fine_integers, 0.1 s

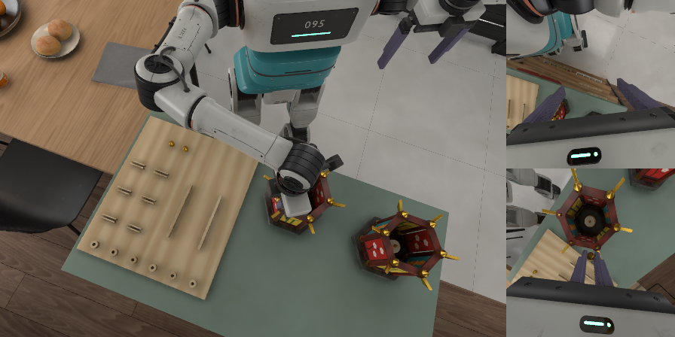R 523 -131 1058, -2 0 -100, 100 7 -2, 17. L 242 236 1183, 0 0 -100, 0 100 0, 128. Base. Camera 674 -260 1772, -32 10 -94, 16 99 5
52279,-13087,105753,-21348,-22902,209,1678,24157,23642,118267,-3,31411,24,12800,0,0,0

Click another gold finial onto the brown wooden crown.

53909,-11959,104353,-21078,-23216,-52,0,24154,23621,118285,-2,31416,3,12800,-2,-2,0
